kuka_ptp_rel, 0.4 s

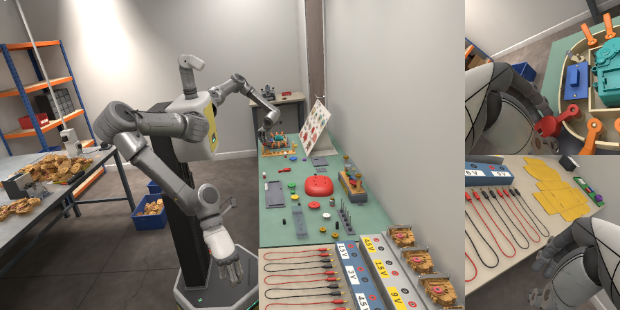R joints 67 133 -126 122 23 -34 116, 250 -738 169, 0 0 -100, 43 -90 0, 22, tips 15 31 134, 26 70 136, 7 70 135, -11 43 71. L joints 58 89 -98 97 -110 80 -29, 365 607 42, -4 2 -100, 53 -85 -4, 25, tips 15 -27 134, 25 -68 135, 6 -69 135, -12 -47 60. Torso joints 764. Base. Camera 394 -1376 807, -13 91 -38, 99 8 -15

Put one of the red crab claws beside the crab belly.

R: GRIP(22.7)
L: PTP_REL {A1 -0.26, A2 -0.23, A3 -0.04, A4 0.28, A5 -0.91, A6 -0.17, A7 1.46}
L: GRIP(10.4)
L: SET_thumb({thumb_x 0.0, thumb_y -0.1, thumb_z 0.0})
